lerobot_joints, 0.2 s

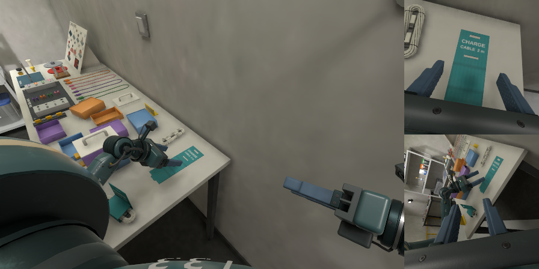R joints 23 35 -30 135 -108 58 37, 357 -2 264, 22 91 -35, 52 -42 -75, 36. L joints -15 29 21 114 -127 63 -26, 432 378 61, 69 -22 -68, -31 -95 0, 84. Torso joints 428. Base. Head 31 41. Camera 101 44 564, 64 39 -66, 52 -85 0
{"right_j1.pos": 23.2, "right_j2.pos": 35.1, "right_j3.pos": -30.3, "right_j4.pos": 134.9, "right_j5.pos": -107.7, "right_j6.pos": 58.4, "right_j7.pos": 36.9, "right_grip.pos": 32, "left_j1.pos": -15.4, "left_j2.pos": 28.5, "left_j3.pos": 21.3, "left_j4.pos": 113.7, "left_j5.pos": -127.5, "left_j6.pos": 62.6, "left_j7.pos": -26.0, "left_grip.pos": 76, "t1.pos": 428.4, "forward.pos": 0.0, "left.pos": 0.0, "turn_left.pos": 0.0, "pan.pos": 31.4, "tilt.pos": 41.3}

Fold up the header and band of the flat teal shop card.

{"right_j1.pos": 23.2, "right_j2.pos": 35.1, "right_j3.pos": -30.3, "right_j4.pos": 134.9, "right_j5.pos": -107.7, "right_j6.pos": 58.4, "right_j7.pos": 36.9, "right_grip.pos": 32, "left_j1.pos": -15.3, "left_j2.pos": 28.5, "left_j3.pos": 21.2, "left_j4.pos": 114.0, "left_j5.pos": -128.0, "left_j6.pos": 62.8, "left_j7.pos": -25.7, "left_grip.pos": 76, "t1.pos": 428.4, "forward.pos": -0.2, "left.pos": 0.1, "turn_left.pos": 0.0, "pan.pos": 31.4, "tilt.pos": 41.3}
